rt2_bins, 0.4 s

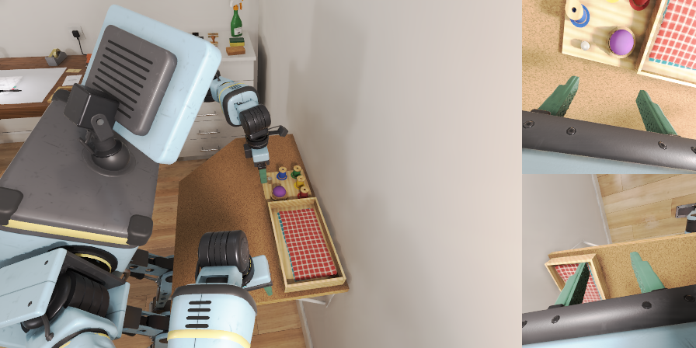R 402 -228 172, 24 0 -97, -97 0 -24, 60. L 485 183 143, 11 1 -99, 0 -100 -1, 83. Base. Camera 367 -470 812, 12 68 -72, 99 -15 2

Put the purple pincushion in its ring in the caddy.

0 128 128 128 128 128 128 117 72 138 149 128 108 128 41 128 128 128
